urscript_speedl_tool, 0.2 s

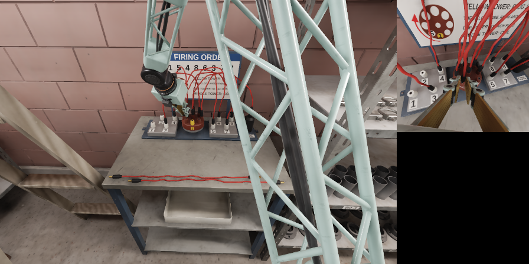R -75 451 781, 22 81 54, 93 0 -37, 15. Base. Head -12 37. Camera 612, 0 60 80, 100 0 0

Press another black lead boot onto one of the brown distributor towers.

speedl(in_tool([0.000, 0.000, 0.000, 0.00, 0.00, 0.00]), a=5)
rq_move(254)
set_base([0.000, 0.000, 0.00])
set_head([0.00, 0.00])
